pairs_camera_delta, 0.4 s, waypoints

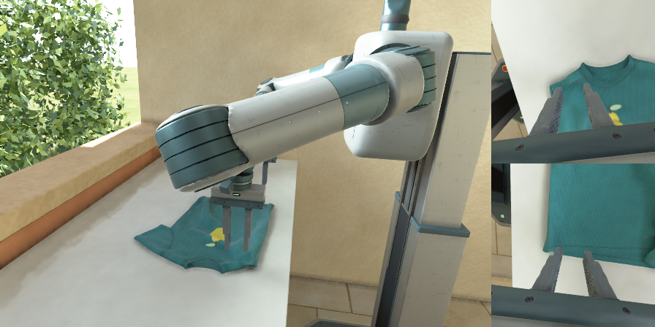R 40 98 1202, -3 95 32, -98 -8 15, 38. L -23 210 857, -3 95 32, -98 -9 15, 38. Base. Camera 1339, 3 -95 -32

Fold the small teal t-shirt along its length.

R: position x=+5 y=+49 z=+16 rotation rx=-0.1 ry=+0.0 rz=+0.1 | L: position x=+3 y=+50 z=+8 rotation rx=+0.1 ry=-0.1 rz=+0.1 | base forward=+0 left=+0 turn_left=+0.0
